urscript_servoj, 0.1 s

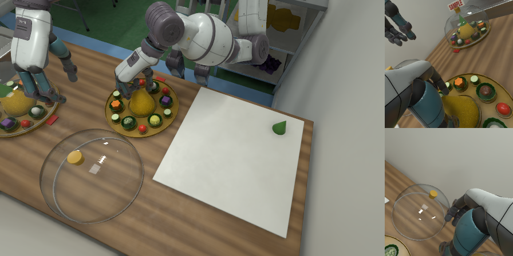R joints 89 28 -55 95 -140 88 -134, 840 -54 236, 0 0 -100, 100 9 0, 48, tips 21 24 153, 34 92 155, 9 92 154. L joints 54 20 -28 112 37 -88 2, 689 41 92, -1 0 -100, -77 63 0, 35, tips 22 -20 153, 21 -96 154, 9 -56 85. Torso joints 464. Base. Camera 1049 360 624, -47 -15 -87, -35 94 3
servoj([1.5596, 0.4866, -0.9605, 1.6663, -2.4430, 1.5309, -2.3405]) # right
rq_move(152) # right
set_thumb([0.021, 0.024, 0.153]) # right
set_index([0.034, 0.092, 0.155]) # right
set_middle([0.009, 0.092, 0.154]) # right
servoj([0.9388, 0.3552, -0.4867, 1.9520, 0.6381, -1.5358, 0.0272]) # left
rq_move(180) # left
set_thumb([0.022, -0.020, 0.153]) # left
set_index([0.021, -0.096, 0.154]) # left
set_middle([0.009, -0.056, 0.085]) # left
set_torso([0.464])
set_base([0.000, 0.000, 0.0000])

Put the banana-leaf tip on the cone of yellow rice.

set_thumb([0.022, 0.024, 0.153]) # right
set_index([0.034, 0.092, 0.154]) # right
set_middle([0.009, 0.092, 0.155]) # right
servoj([0.9413, 0.3549, -0.4862, 1.9527, 0.6394, -1.5386, 0.0284]) # left
set_index([0.022, -0.096, 0.155]) # left
set_middle([0.009, -0.055, 0.091]) # left
